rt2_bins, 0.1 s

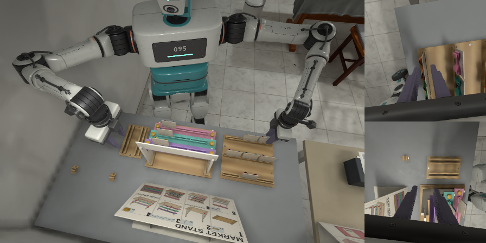R 420 -270 1071, -1 -1 -100, -90 43 0, 40. L 422 388 886, 0 0 -100, 95 -30 0, 28. Base. Camera 723 -49 1730, -47 4 -88, 12 99 -2

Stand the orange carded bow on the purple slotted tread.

0 128 128 128 128 128 128 175 128 128 127 129 128 128 199 128 128 128
